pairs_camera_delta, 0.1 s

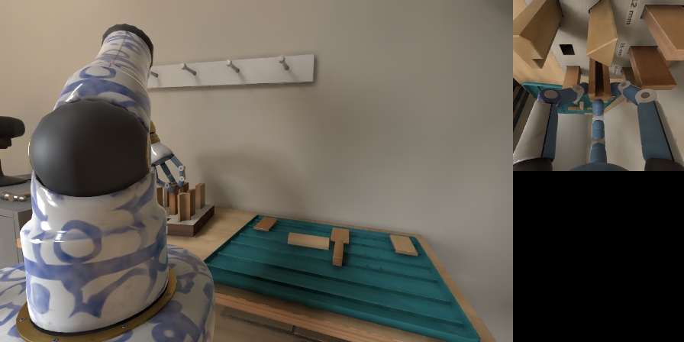R -262 48 833, 48 87 9, 53 -37 76, 25, tips 0 -22 146, 21 13 147, -13 7 143. Base. Camera 314, 3 -99 -15

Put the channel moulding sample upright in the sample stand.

position x=+0 y=+5 z=+1 grip=-15 thumb thumb_x=+0 thumb_y=+6 thumb_z=-2 index index_x=-7 index_y=-10 index_z=-4 middle middle_x=+0 middle_y=+0 middle_z=+0
